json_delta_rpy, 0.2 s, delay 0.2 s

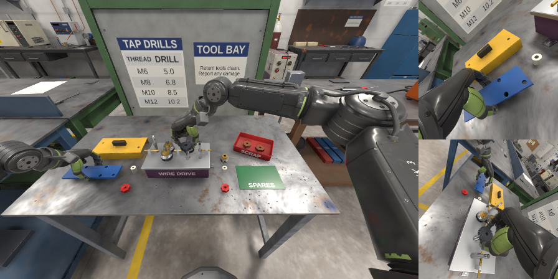R 478 85 983, 0 1 -100, 21 98 1, 20, tips 15 23 124, 14 70 125, 7 45 62, -10 42 56, -22 42 51. L 449 456 870, 1 -1 -100, -100 -2 -1, 52, tips 15 -13 124, 23 -80 126, 6 -80 126, -10 -43 56, -22 -41 51. Base. Head 0 40. Camera 107 3 1318, 76 0 -64, 0 -100 0

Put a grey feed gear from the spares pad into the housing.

{"right": {"position": {"x": 0.0, "y": -0.3, "z": -3.7}, "grip": 0.05}, "left": {"grip": 0.39}}
